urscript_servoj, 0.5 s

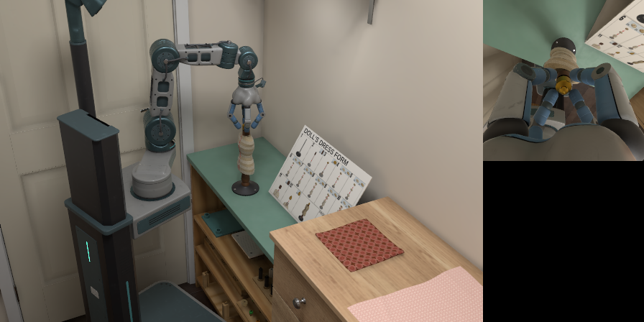R joints -40 73 0 103 1 77 97, 455 -73 283, 0 0 -100, -65 -76 0, 36, tips 0 -28 158, 28 0 157, 0 27 158, -27 0 157. Torso joints 560. Base. Camera -1000 -1467 1300, 62 60 -50, 70 -71 0
servoj([-0.6917, 1.2749, -0.0065, 1.8043, 0.0135, 1.3439, 1.6844])
rq_move(197)
set_thumb([0.000, -0.028, 0.158])
set_index([0.028, 0.000, 0.157])
set_middle([0.000, 0.027, 0.158])
set_ring([-0.027, 0.000, 0.157])
set_torso([0.560])
set_base([0.000, 0.000, 0.0000])

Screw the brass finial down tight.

servoj([-0.6098, 1.1824, -0.0507, 1.8536, 0.0044, 1.3432, 0.6587])
rq_move(196)
set_index([0.028, 0.000, 0.158])
set_middle([0.000, 0.028, 0.158])
set_base([0.000, 0.000, -0.0003])
